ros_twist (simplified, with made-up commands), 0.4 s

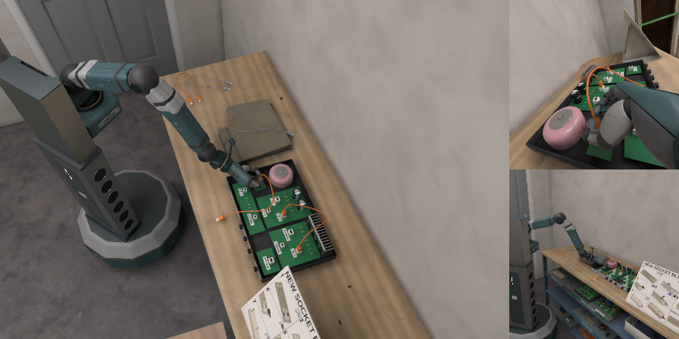R 212 -714 57, 66 -53 -53, -64 -77 -2, 3, tips 17 33 107, 18 58 108, 6 43 74. Base. Camera -528 -1149 1410, 47 30 -83, 54 -84 0

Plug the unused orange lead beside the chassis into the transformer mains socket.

twist: {linear: {x: 0.002, y: 0.004, z: -0.014}, angular: {x: 0.00, y: 0.00, z: 0.00}}
gripper: {position: 0.000}
thumb: {thumb_x: 0.000, thumb_y: 0.009, thumb_z: -0.001}
index: {index_x: 0.004, index_y: -0.014, index_z: -0.002}
middle: {middle_x: 0.000, middle_y: 0.000, middle_z: 0.000}
cmd_vel: {linear: {x: 0.000, y: 0.000}, angular: {z: 0.000}}
